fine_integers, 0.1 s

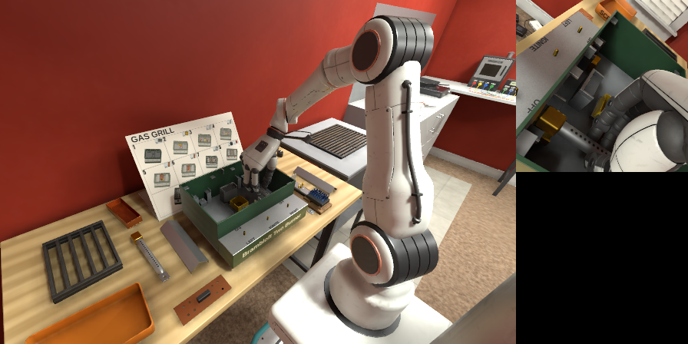R 509 -91 864, 1 -6 -100, 0 100 -6, 13, tips 23 47 176, 34 82 178, 9 81 178, -15 61 79, -31 59 72. Base. Camera 37 399 1401, 58 -58 -57, -67 -74 7
50901,-9143,86449,35,31263,-999,1283,2270,4731,17614,3355,8185,17801,867,8103,17788,-1463,6125,7950,-3099,5897,7222,0,0,0

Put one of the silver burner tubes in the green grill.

50909,-9162,86155,-263,31382,-920,0,2721,8013,16400,3090,6510,17108,761,6441,16996,-1416,6107,7960,-3020,5852,7280,1,6,-2
